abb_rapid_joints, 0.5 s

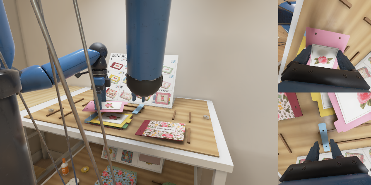R joints -20 12 96 0 -108 21, 479 -70 68, 0 -1 -100, 1 100 -1, 38. L joints -28 -5 116 -1 -111 -45, 361 71 69, 1 1 -100, 95 30 1, 84. Torso joints 714. Base. Camera -222 -291 316, 92 29 -28, 30 -95 1
T_ROB_R: MoveAbsJ [-20.2,12.0,95.5,-0.3,-107.8,20.5], vmax, fine, tool0;
T_ROB_R: g_MoveTo 37.7;
T_ROB_L: MoveAbsJ [-27.7,-4.9,115.8,-0.8,-110.9,-44.8], vmax, fine, tool0;
T_ROB_L: g_MoveTo 83.7;
Set_torso [713.7];
Set_base [0.0,0.0,0.0];

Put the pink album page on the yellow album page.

T_ROB_L: MoveAbsJ [-38.0,-3.7,114.6,0.0,-110.7,-52.5], vmax, fine, tool0;
T_ROB_L: g_MoveTo 73.7;
